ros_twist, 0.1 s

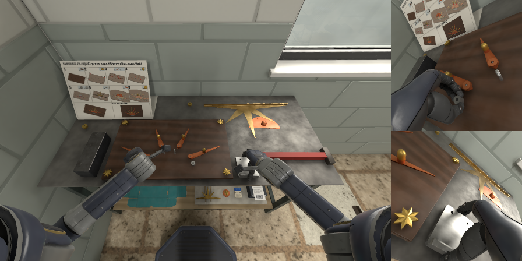R 406 -227 18, 0 0 -100, 100 -2 0, 89, tips 15 -3 124, 24 101 125, 6 101 125, -10 41 57, -21 41 52. L 415 228 32, 4 3 -100, -79 -62 -5, 7, tips 15 -37 123, 24 -59 124, 6 -59 125, -10 -43 56, -22 -42 51. Base. Head 0 53. Camera 106 0 680, 60 0 -80, 0 -100 0

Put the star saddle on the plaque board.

right_twist: {linear: {x: 0.014, y: 0.085, z: 0.123}, angular: {x: 0.00, y: 0.00, z: 0.00}}
right_gripper: {position: 0.074}
right_thumb: {thumb_x: 0.000, thumb_y: 0.000, thumb_z: 0.000}
right_index: {index_x: 0.000, index_y: 0.000, index_z: 0.000}
right_middle: {middle_x: 0.000, middle_y: 0.000, middle_z: 0.000}
right_ring: {ring_x: 0.000, ring_y: 0.000, ring_z: 0.000}
right_little: {little_x: 0.000, little_y: 0.000, little_z: 0.000}
left_twist: {linear: {x: 0.000, y: 0.000, z: 0.000}, angular: {x: 0.00, y: 0.00, z: 0.00}}
left_gripper: {position: 0.008}
left_thumb: {thumb_x: 0.000, thumb_y: 0.025, thumb_z: 0.001}
left_index: {index_x: 0.011, index_y: -0.020, index_z: 0.000}
left_middle: {middle_x: -0.001, middle_y: -0.009, middle_z: -0.001}
left_ring: {ring_x: 0.000, ring_y: 0.000, ring_z: 0.000}
left_little: {little_x: 0.000, little_y: 0.000, little_z: 0.000}
cmd_vel: {linear: {x: 0.000, y: 0.000}, angular: {z: 0.00}}
head: {pan: 0.00, tilt: 0.00}
